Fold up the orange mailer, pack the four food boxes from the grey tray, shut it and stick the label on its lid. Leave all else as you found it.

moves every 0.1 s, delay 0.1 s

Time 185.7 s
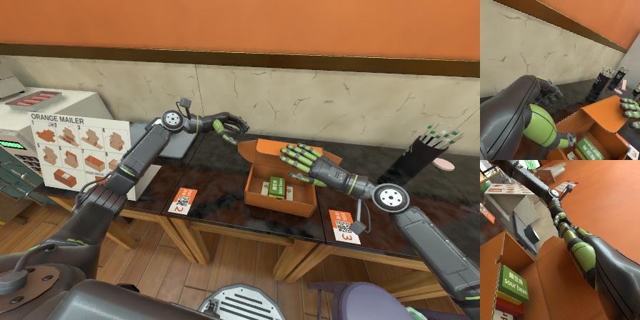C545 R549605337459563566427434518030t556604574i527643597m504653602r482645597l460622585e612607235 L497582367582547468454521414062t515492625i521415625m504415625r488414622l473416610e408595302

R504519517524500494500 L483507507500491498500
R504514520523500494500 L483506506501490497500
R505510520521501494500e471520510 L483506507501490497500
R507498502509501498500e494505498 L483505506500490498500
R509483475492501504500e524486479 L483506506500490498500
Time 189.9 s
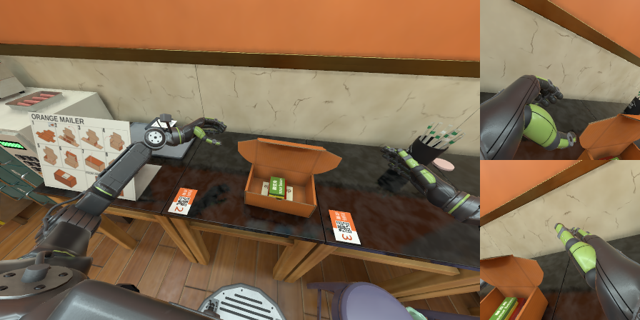C545 R605593327418540540533476591035t567593581i526637604m504649606r483643600l460624584e614607218 L482588374591541495484524404062t515492625i521415625m504415625r488414622l473416610e398598291

Rt452409538i496472517m500464516r504475517l509487513
Rt445434521r503472514l509487512
Rt456463505m500485504l506492506
Rt480482497m500494501r501490504
Rt491491497l502497502 Ll500499500
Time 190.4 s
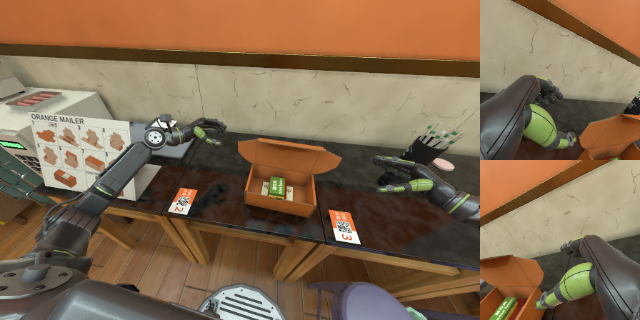C545 R605593327418540540533476591096t521495625i521606624m504608626r487609621l471606601e614607218 L482588374591541495484524404062t515492625i521415625m504415625r488414622l473416610e398598291

Rt496495498 Lt500501500i500499500m500501500
Lt500506501i498493501m500513496r500508499l500503500
Lt500513500i496486500m501530480r501531486l502521498
Lt500517499i495483499m502536462r501541467l505541482
Lt500515498i496487498m502527460r502535453l506542459
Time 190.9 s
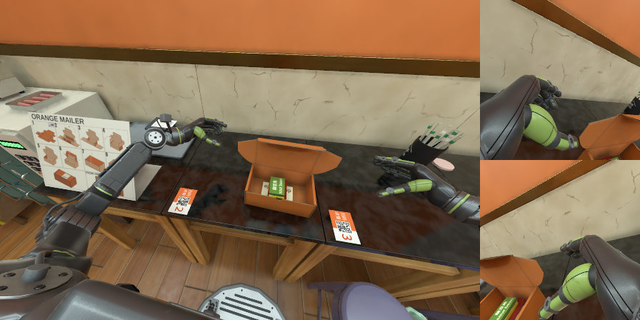C545 R605593327418540540533476591096t515488623i521606624m504606626r488607622l473603603e614607218 L482588374591541495484524404065t515500625i518404626m505437613r488435615l475429610e398598291

Lr501517462l503523453
Li499498499r501504480l501504468
Lm500502493l500498490
Lm500501494r501500498l501500498
Lm500500496r500500498l500500498
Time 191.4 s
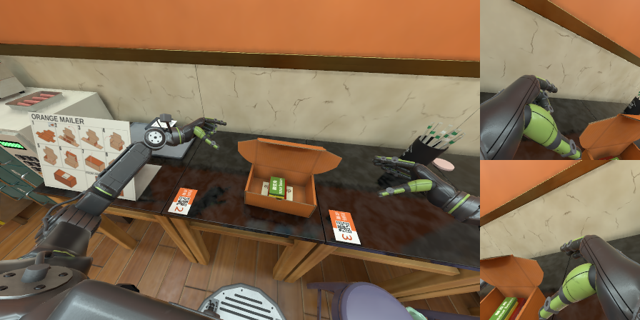C545 R605593327418540540533476591096t515488623i521606624m504606626r488607622l473603603e614607218 L482588374591541495484524404072t515512623i515394624m506457577r490460570l479461562e398598291

hold
Lr500500498
Lr500500498
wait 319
R500499503500504501500t500512502i500493501m500492500r500491500l500493504 L500501500500496499500t500487502i500514502
R500499507500509502500t500515502i500488501m500488500r500488500l500490505 L500502500499491498500t500483502i500518502
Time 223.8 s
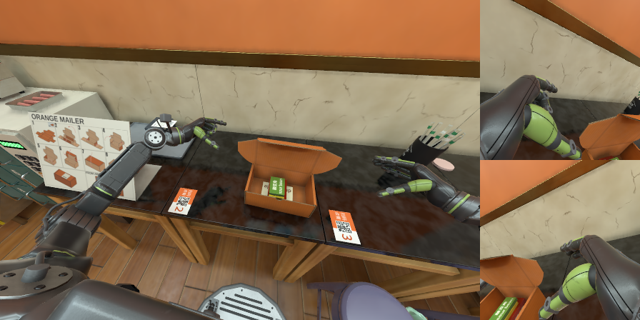C545 R605593327418540541534476591096t515488623i521605624m504606626r488607622l473603603e614607218 L482588375591540496485524404071t515512623i515395624m506456575r490460567l479461560e398598291

R499500511501513503500i500486500m500489499r500489500l500490505 L499503500499487497500t500485501i500516501
R499500513501515504500i500489500m500489500r500489500l500490503 L500503500499485497500t500490500i500505500
R499500514501516504500t500505500i500495500m500490500r500490500l500496502 L501503500499484496500t500498500i500504500
R498500515501517504500t500501498i500495500m500495500r500496500l500496501 L502502501499484496500t500498500
R497500515501517504500t500501498m500496500r500496500 L503503501499484496500t500491500i500511500m500500498r500499498l500499499
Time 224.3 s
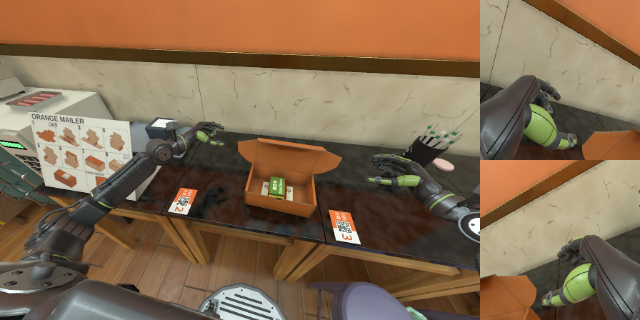C545 R605593335430535562558478579068t515505626i521588625m504588625r488588622l472589609e612609217 L482590376592535518511522403044t515494625i515413625m506456575r490460567l479461560e395599287

R497500515501516504500t500498500i500496500m500498500 L502503502499483496500t500498500i500503500m500500499r500499499l500499500e537542487
R497500516501517504500t500512500i500491500m500494500 L503503502499482496500t500488499i500512499m500500498r500499498l500500498
R496499517501517504500t500504500i500498500m500499500 L504503502499483496500t500503500i500495500m500500501r500500501l500500501
R495499517501517504500t500513499i500495500m500498500 L506504501499483496500
R493500516501517504500t500497499i500505500m500502500 L509504500498484497500t500506500
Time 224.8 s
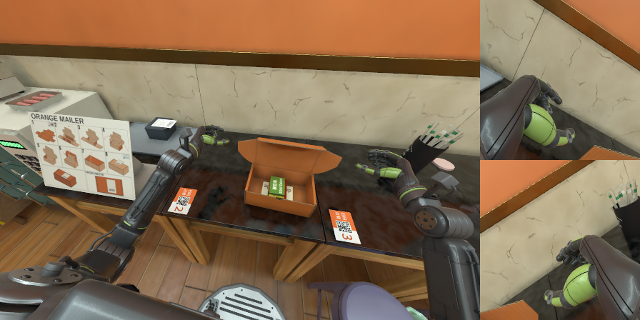C545 R604593345449529581580482557056t515511625i521581625m504584625r488586622l473588609e598621225 L483591379584529546542518411034t515487625i515420625m506456573r490460565l478461559e416620279

R489499512501512502500t500496500 L512501498499488498500
R486498508500506501500 L514500497500494499500
R485499504 L515500494
R484499500 L514499492e511502497
R486499495 L510499489e507502495
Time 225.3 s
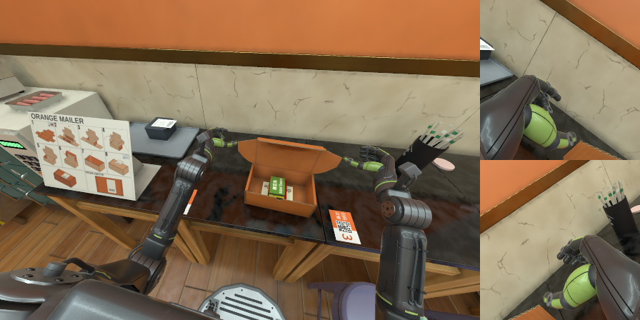C545 R597594350461527588589485544062t515509625i521585625m504585625r488586622l473587609e577629237 L491592377577527557555516418040t515491625i515415626m506456574r490460566l478461560e437628274

R487500491 L507499486500500500500e504503492
R485500487e498503486 L507499481t501505500e497503490
R483500484t501491500e502502481 L507499478t502509500e492502490
R481501484t502487500e496504483 L509500476t503514500e496504487
R481501485t503486500e489505486 L509501478t503515500
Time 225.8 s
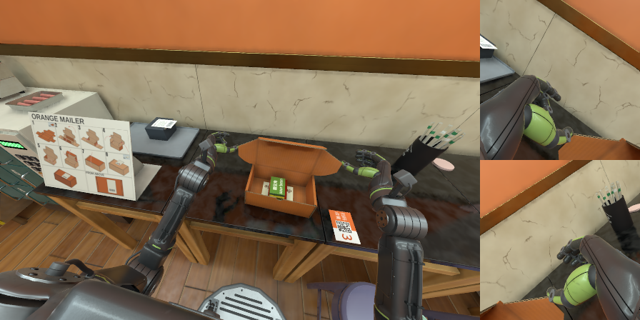C545 R591594344461528588589485544056t514514624i521585625m504585625r488586622l473588609e577630232 L493592369577527557555516418034t514485624i515415626m506456574r490460566l478461560e435629271

R481501487t502490499e492503487 L510500480t503511500
R482500489t502493499e497502488 L511499482e516506484
R482499492e493502492 L512499484
R482498494t502498500e482504498 L513499485
R483499498 L513498490t501501500
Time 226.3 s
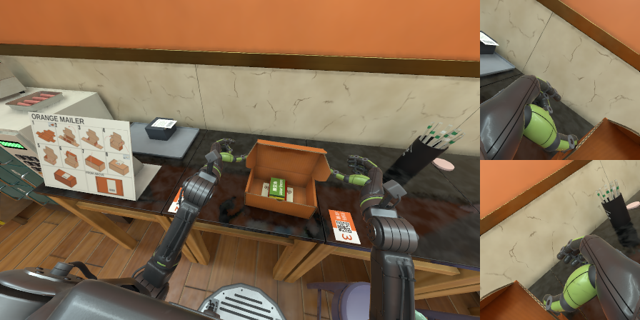C545 R582594338461528588589485544066t515504624i521585625m504585625r488586622l473588609e573632225 L498593359577528557555516418045t516496624i515415626m506456574r490460566l478461560e440632263

R485499501t501499500 L512499494t501500500
R487499502t501500500 L512499496t501500500
R489499503500498499500 L512499497500502500500t501500500
R491498507500486496500t501500501 L511498502501514503500t500499500
R494497512500473493500t500499501 L509497507503527506500
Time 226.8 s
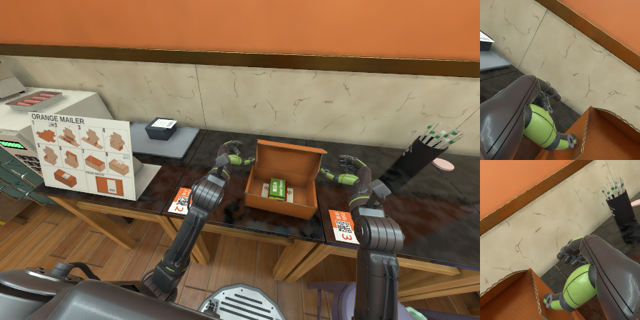C545 R574594340454529584584482551063t516507624i521585625m504585625r488586622l473587609e572632227 L506592357581528551548517414043t516493624i515415626m506456574r490460566l478461560e442632265

R495497512499468492500 L507497510503532507500
R495497511498469492500t500499500 L507497508502531507500
R496497508498472493500 L506496506502527507500t500500499
R497497506499477494500 L505496504503524506500
R498498505499481495500e531464514 L505497503502521505500
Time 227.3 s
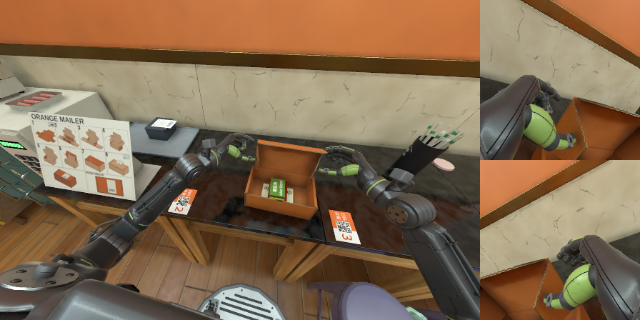C545 R571593344424538552546476585063t516507625i521585625m504585625r488586622l473588609e610611228 L511592358592538508499524403042t515493624i515415626m506456574r490460566l478461560e414615285

R498498505499482495500t500501500e509485519 L504497503502519504500
R496497505499481494500e498496524 L503497504502519504500t500500501e490463525
R494496504500480495500t499502500e495498527 L504497504502518505500e506483519
R494497503500480495500 L506498501501519505500e519500515
R495497502500484495500 L507497498501517503500t500498500
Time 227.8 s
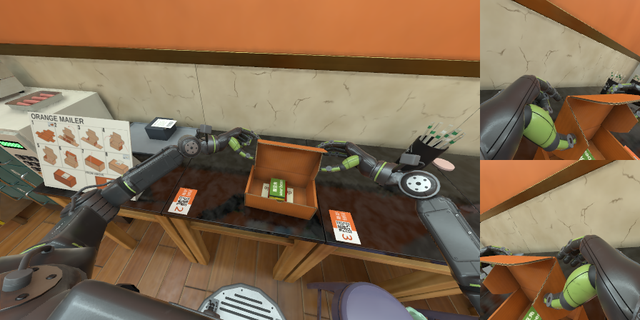C545 R568592345414546522511475596063t515508625i521585625m504585625r488586622l473588609e616601239 L514591359586546477463525411042t515493624i515415626m506456574r490460566l478461560e406595300

R496498501500491497500 L504496498502510501500
hold
hold
Rt501501499
Lt502499500
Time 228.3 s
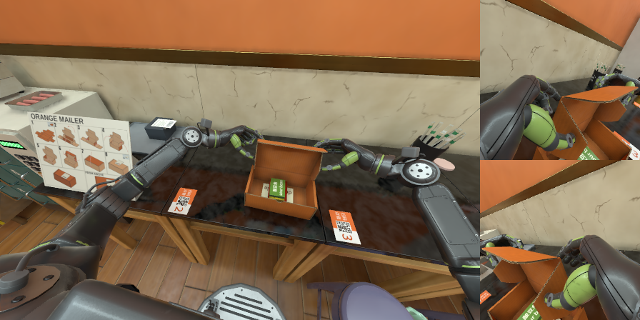C545 R567592345413549511498475597062t514508625i521585625m504585625r488586622l473588609e615600246 L515590358581548467451526417041t514492624i515415626m506456574r490460566l478461560e411596304

hold
Rt501501500 L500500499
hold
Rt501501501
L501499499
hold
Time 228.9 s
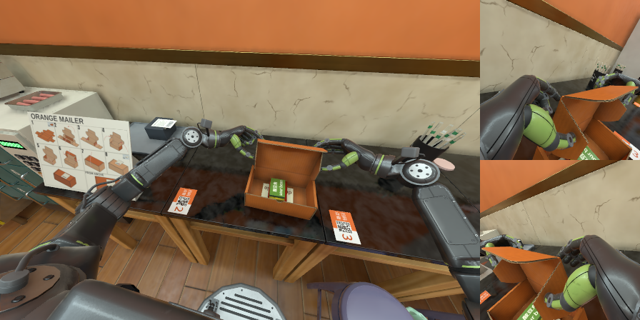C545 R567592346413549511498475597062t515508624i521585625m504585625r488586622l473588609e614600246 L515591358581548467451526417041t515492624i515415626m506456574r490460566l478461560e411596304

Rt502501500 L500499499
L500499498
R498497494 L501498493499499500500
R495496488 L502496485t502499501
R494499483505500499500 L499498480505500499500
R494503481511500498500t501500501 L496503479512500497500
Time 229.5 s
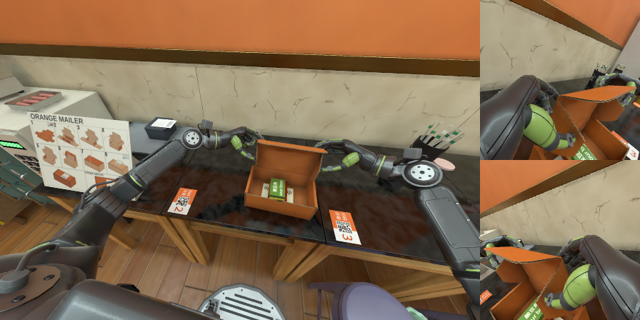C545 R566591343413549511498475597061t515509624i521585625m504585625r488586622l473588609e615600243 L515590355581548467452525416041t515491624i515415626m506456574r490460566l478461560e410596302

R495507480514500497500 L495507480514500496500t502500500
R495509480515500496500 L495510481515500496500t502501500
R494512481515500496500 L495512481515500496500t501500500i500503500
R494514482515500497500 L496514482515500496500t499495500i500507500m500500498r500500498l501500498
R495514484515500497500i500498500m500499500r500494500l500495500 L496515484515500496500t499492500i501511500m500500497r500500497
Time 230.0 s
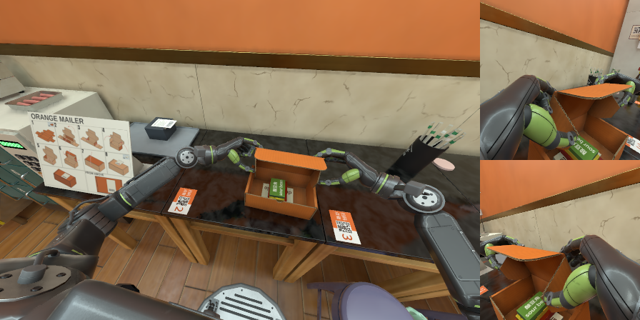C545 R564596334417550524496452588062t515509625i521586625m504585625r488586622l473588609e612608231 L513595346584550480454548426041t517491625i515414625m506456574r490460566l478461560e404603292

R496514486515500496500t500505499i500496500m500498500 L497515485514500496500i500509500m500500497l501500497
R497514488514500496500t500508499i500494500m500497500r500501500l500501500 L497515487513500496500t500496500m500500497r500500497
R498512491512500497500r500498500l500501500 L498515490512501497500t500500499i500505500m500500497r500500497l500500498
R508503492507500498500i500495500m500496500r500496500l500495500 L498510495511503502500t500502500i500503500m500500497r500500497l500500498
R520491493501501498500i500496500m500496500r500492500l500491500 L497504501510507508500t500502500i500502500r500499498
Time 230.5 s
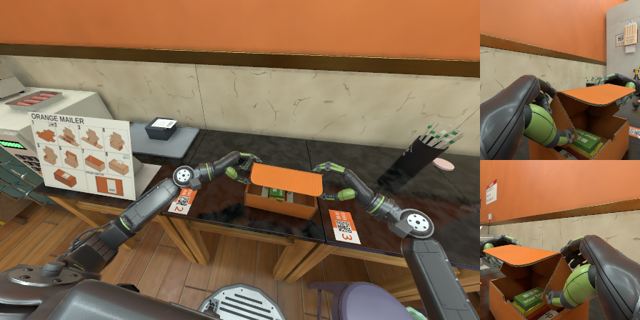C545 R562604327420547537492431572054t515514624i521582625m504583625r488583622l472586610e602619222 L512602340588547493458569441035t515486625i515417626m506456570r490460562l479461557e407615279

R520471496496505492500t500495500i500502500m500501500r500503500l500502500e533471494 L497500504510509512500t500502500i499501500
R510454501493509486500t500492500i500506500m500505500r500508500l500508500e553449498 L498499505510508512500t500502500m500500501r500499501l500500501
R494455502491510484500e553439504 L498498504509507510500m500500502r500500502
R481466500491510485500e539446511 L498498503508506509500i500501500m500500503l500500502
R475474500492510485500e521465522 L497497503507506508500t500502500i500499500m500500505r500501505l500501504
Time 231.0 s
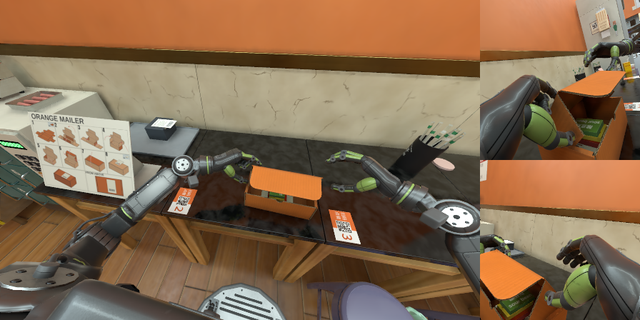C545 R568589327434564540488439578060t515510624i521584625m504584625r488585622l472587610e619600221 L510603341577563492439569462039t515490625i515415626m506456569r490459562l479460556e407610286

R469483499492512483500e503489539 L497497503507507508500r500501503l501501503
R462490499491514481500e488503559 L498497503509507509500i501500500r500500502l500500502
R456497499490515480500e474506578 L498497503510507510500r500500501
R452502497490515479500 L498497503510507511500i501502500
R453505496490515480500 L499497503509508511500i500503500
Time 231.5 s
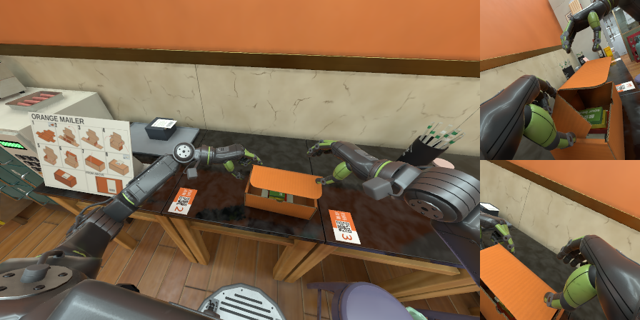C545 R552583327469587538490457590062t515508624i521585625m504585625r488586622l472587610e619593247 L509603343565576495424563481042t515491625i515412625m506456574r490460565l478461559e408604294

R462505496492512483500 L499496503510508511500i500504500
R474504496494508488500 L499496502509507510500i500505500
R489502497497504494500 L500497500505504506500
R498500498 Li501505500
Li501505500
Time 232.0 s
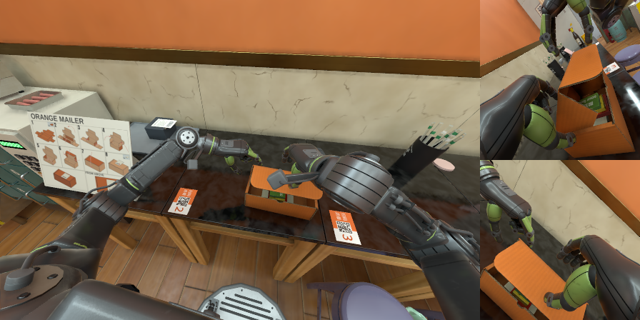C545 R536585325499596529498471596062t515508624i521585625m504585625r488586622l472587610e599589277 L508602345550587500413550499042t515492625i515413625m506456574r490460566l478461560e411598301

Li501505500
hold
R500500499
R500509497505500500500 Li501505501
R500520496512500500500
R500522499510499501500
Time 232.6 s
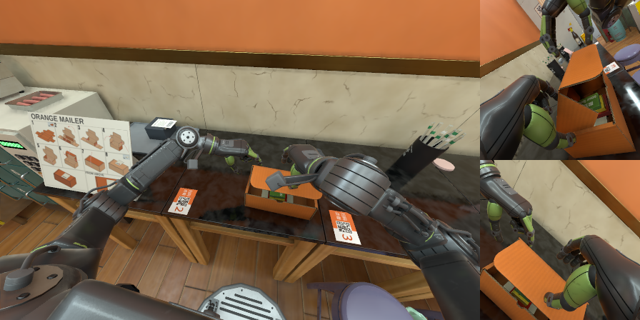C545 R535587324500595532498468595062t515508624i521585625m504585625r488586622l472587610e600590276 L508602345550587500413550499042t515492625i515414625m506456574r490460566l478461560e410598301

R501520504
R503519511495500500500
R503520516487500499500 Li501504500
R503517518484500499500
R503515517485500499500
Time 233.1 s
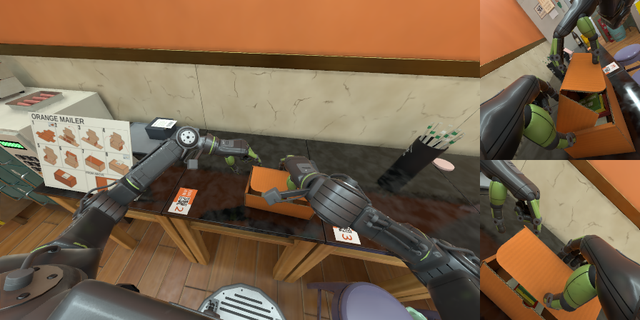C545 R536599329499595531497469595064t515507624i521586625m504585625r488586622l472587610e602596270 L508602345550587500413550499041t515492625i515416626m506456574r490460566l478461560e410598302

R503514514487500500500t499503501
R503513512488500500500t499505501i500498500 Li500502500
R502512506495500500500i500497501
R501512499502500500500t499507500i500496501e505504493 Li500498500
R500511495506500500500t499508500 Li499497500
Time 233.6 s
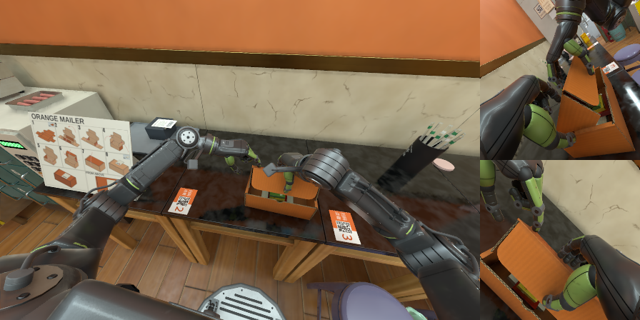C545 R538606335499599511498489599068t515504625i521588625m504586625r488586622l472587610e600595272 L508602345550587500413550499039t515492625i516418626m506456574r490460566l478461560e411598301

R500510493506500500500i500495500
R499510492503500500500t499509500m499499500
R499509492i500494500
R499506493i500493500
Rt499507499m500497500
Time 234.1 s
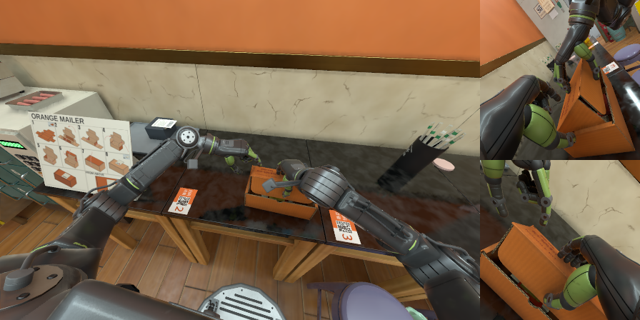C545 R537610333499598519498481598065t515507625i521588625m504587625r488586622l472587610e602598269 L508602345550587500413550499041t515492625i515415626m506456574r490460566l478461560e411598302

Ri500492500m500496500
Ri500491500m500495500
Rt499502500i500495501m500499500r500505500l500505499 L499498499t500499500
R500504496493500499500t499495501i500501501m500506500r500510500l500509497 L491492502500499501500t500496500i500503500r500500499
R500505495486500499500t499493501i500503501m500507500 L481484506499497504500t500499500i501500500r499500500
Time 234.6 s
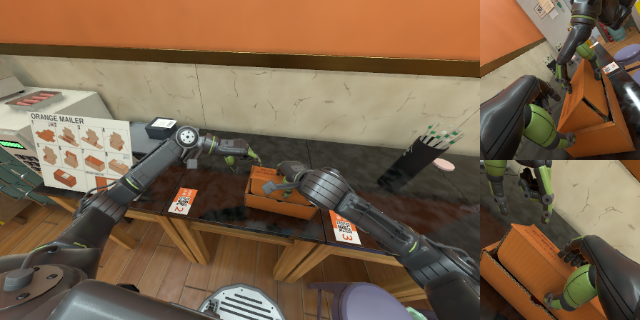C545 R537610332499598518498482598067t515507624i521589625m504589625r488588622l472590609e602598269 L507601345550587500413550499040t515491625i515415626m506456574r490460566l478461560e410598301

R500505495483499499500t499494500i500503500m500507500 L472479511498492510500t500497500i500503500
R500505494482499499500t500495500m500503500 L468478515497486517500t500501500i500499500
R500506493484500499500i500502500 L471481516496484521500
R500506493486500499500t501498500 L475485516496484521500t500502500l501500500
R500506494489500499500m501496501 L481489512497486517500r501500500
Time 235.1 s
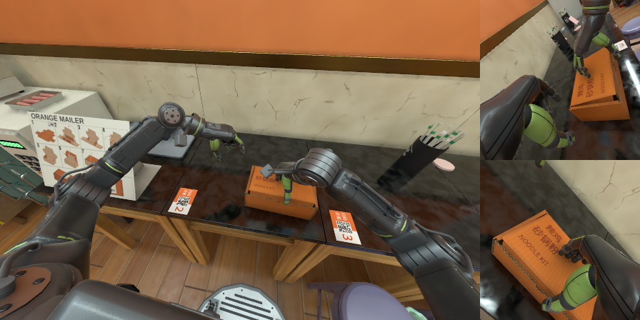C545 R537613329500599490497510599083t514499625i521595626m503599625r488595622l472596606e598595274 L491592352524597503406525478038t515490625i515416626m506456574r490460566l478461560e404585305

R501504495493500500500t501501500i500498500r500497500l500497501 L487492508499490513500
R504494495496498500500t500510500i500491500m500487501r500490500l500496502e504492502 L494495503499494508500
R511481496498496499500t500506500i500498500m500497500r500496500l500497501e514479503 L499498500
R523475501501488499500t500512500i500495500m500498499r500497500l500497501e524474497
R534479504502479498500t501526498i500487500m500494499r500497500l500495501
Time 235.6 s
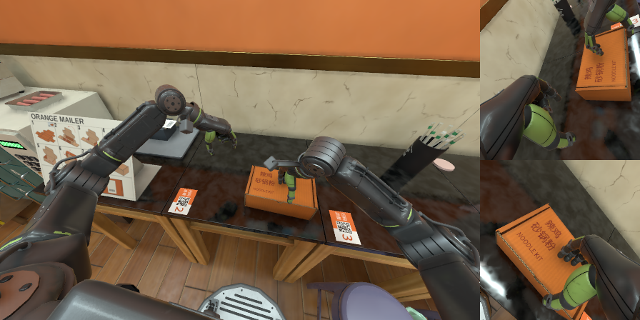C545 R540609327502598481492519598070t515505625i521590626m504591626r488589622l472592608e599591276 L485590356508600503407508464039t515491625i515416626m506456574r490460566l479461560e405578309

R539486505502475498500t500502500i500497500m500495500l500496501
R539491506502474498500i500500499m500495500
R538495506502474498500
R537498507502473498500
R537499507502473498500m500499500
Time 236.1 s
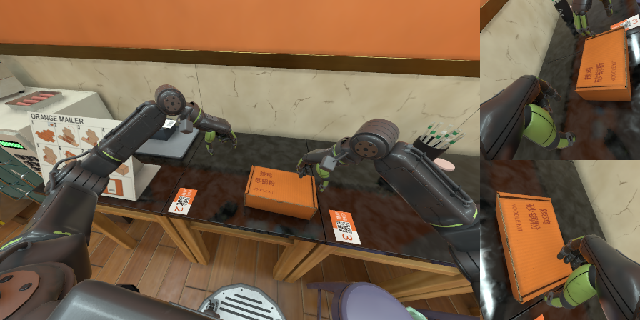C545 R561603331513598488449517584061t515509625i521585625m504586625r488586622l473588609e613583267 L485590356508600503407509465039t515491625i515416626m506456574r491460566l479461560e404578309

R537499507502474498500
R537499506502474497500
R537499506502474497500
R530498505502478498500
R521499504502484498500
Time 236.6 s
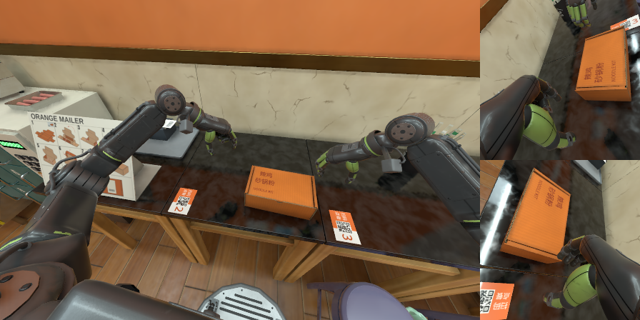C545 R581603335519598499415517550062t515508625i521585625m504585625r488586622l473588609e618579262 L485590356508600503407509465039t515491625i515416626m506456574r491460566l479461560e404578309

R511499501501491499500
R504499500
hold
hold
Le498496500
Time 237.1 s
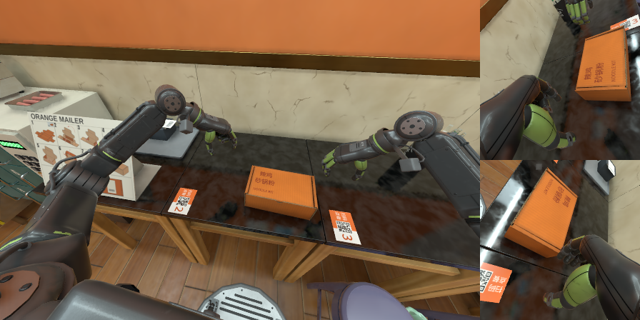C545 R585603336520598503410517541062t515508625i521586625m504585625r488586622l473588609e618578262 L485590356508600503407509465039t515491625i515416626m506456574r491460566l479461560e404578309

Le493489499
Le491483499
Le492479500
Le491477499
Le491477498
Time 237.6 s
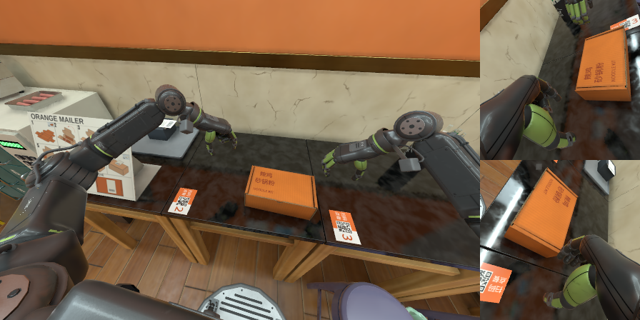C545 R585603336520598503410517541062t515508625i521586625m504585625r488586622l473588609e618578262 L485590356508600502407508465039t515491625i515416626m506456574r491460566l479461560e401571308

Le493480498
L500498499501501500500e495478499
Le496479499
Le497481499
Le497481499
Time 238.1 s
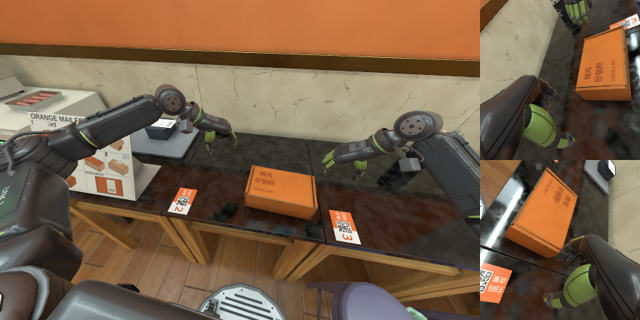C545 R585603336520598502410517541062t515508625i521586625m504585625r488586622l473588609e618578262 L485590356508600503407509465039t515491625i515416626m506456574r491460566l479461560e397559307

L499499500
hold
hold
hold
hold
R500495498e499500501 L500495498e500493500
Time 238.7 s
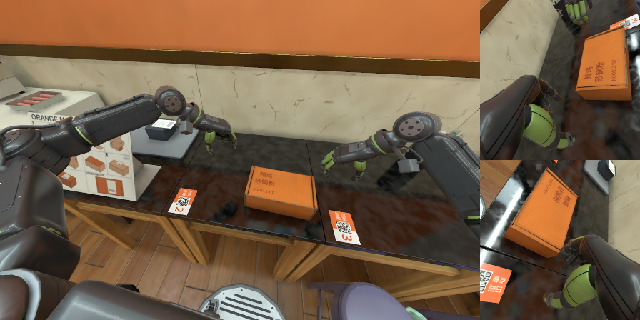C545 R585604336520598503410517541062t515508625i521585625m504585625r488586622l473588609e618578262 L485591356508600503407509465039t515491625i515416626m506456574r491460566l479461560e396555307

R500487499e500489501 L500487498e500485500
R499479499e500479501 L500478499e500480500
R500474499e500475501 L500474499e501477501
R500474499e499477502 L500474499e501477501
R500475499e499477502 L500475499e501477501
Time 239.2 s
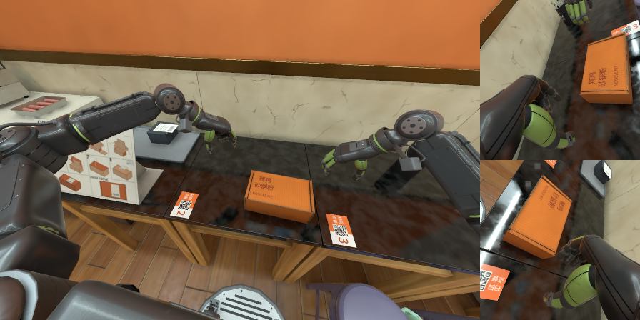C545 R585602336520598502410517541062t515508625i521585625m504585625r488586622l473588609e619577262 L485589356508600503407509465039t515491625i515416626m506456574r491460566l479461560e396553307

R500480499e499479500 L500480499e501479500
R500489499e500486500 L500489499e500487500
L500497499
hold
hold
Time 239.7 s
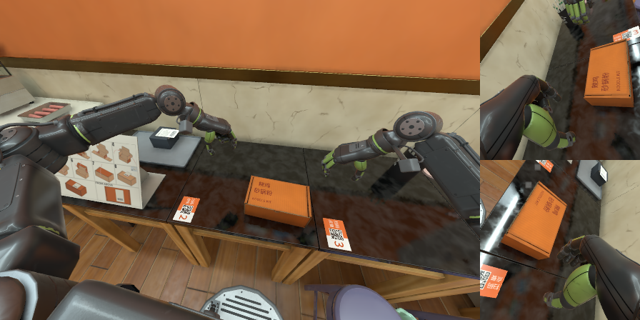C545 R585603336520598502410517541062t515508625i521585625m504585625r488586622l473588609e619578262 L485590356508600503407509465039t515491625i515416626m506456574r491460566l479461560e396553307

hold
hold
B499502497
B497507490
B494513481
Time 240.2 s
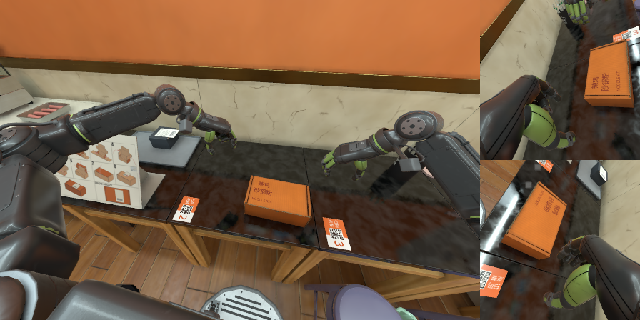C545 R585603336520598502410517541062t515508625i521586625m504585625r488586622l473588609e618577262 L485590356508600503407509465039t515491625i515416626m506456574r491460566l479461560e396553306

B491520471
B488527462
B486533453
B484539445
B483543438
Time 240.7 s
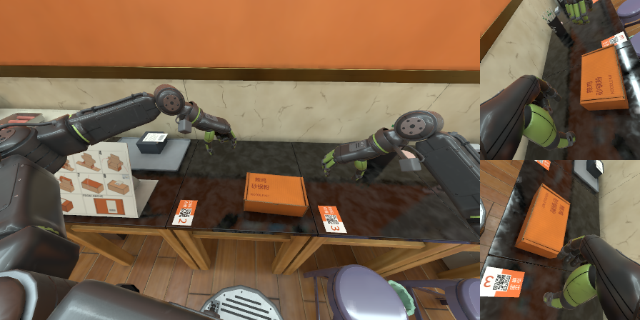C545 R585603336520598503410517541062t515508625i521586625m504585625r488586622l473588609e620577265 L485590355508600503407509465039t515491625i515416626m506456574r491460566l479461560e396553305

B482547433
B481551428
B479554424
B478556421
B478556420
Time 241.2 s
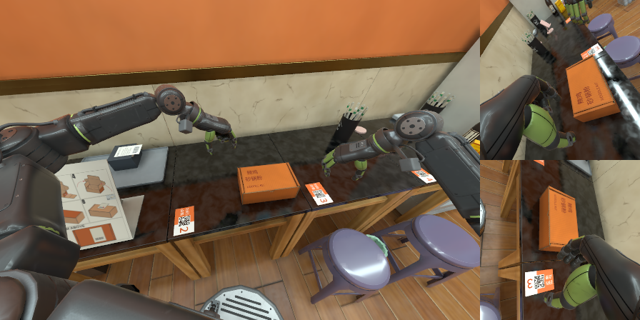C545 R585603336520598503410517541062t515508625i521586625m504585625r488586622l473588609e620577266 L485590356508600503407509465039t515491625i515416626m506456574r491460566l479461560e397553304

B479557419
B479555422
B479554423
B480551428
B481548432
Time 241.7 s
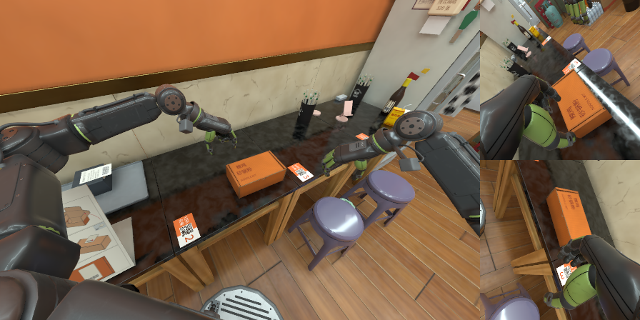C545 R585603336520598503410517541062t515508625i521586625m504585625r488586622l473588609e621578266 L485590356508600503407509466039t515491625i515416626m506456574r491460566l479461560e397553305

B483544437
B485539444
B486534452
B488528460
B491521469
